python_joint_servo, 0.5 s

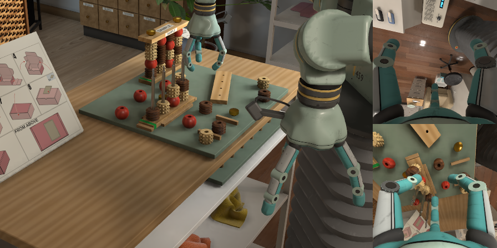R joints 91 84 -87 115 -127 114 82, 363 -465 172, 0 -1 -100, -1 100 -1, 60, tips 0 -39 147, 33 19 147, -33 19 147. L joints -22 126 28 115 -86 92 -81, 389 357 310, 0 0 -100, 0 -100 0, 142, tips 0 82 147, 71 -41 147, -71 -41 147. Torso joints 426. Base. Camera 731 1064 826, -19 -86 -48, -98 19 3
right.servo_j([1.587, 1.473, -1.524, 2.002, -2.210, 1.996, 1.430])
right.gripper.move(0.060)
right.move_thumb(0.000, -0.039, 0.147)
right.move_index(0.033, 0.019, 0.147)
right.move_middle(-0.033, 0.019, 0.147)
left.servo_j([-0.387, 2.208, 0.483, 1.999, -1.507, 1.612, -1.409])
left.gripper.move(0.142)
left.move_thumb(0.000, 0.082, 0.147)
left.move_index(0.071, -0.041, 0.147)
left.move_middle(-0.071, -0.041, 0.147)
torso.move(0.426)
base.move(0.000, 0.000, 0.000)

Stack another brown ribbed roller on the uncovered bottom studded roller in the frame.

right.servo_j([1.347, 1.486, -1.614, 2.033, -2.186, 1.601, 1.628])
right.move_thumb(0.000, -0.038, 0.146)
right.move_index(0.033, 0.019, 0.146)
right.move_middle(-0.033, 0.019, 0.146)
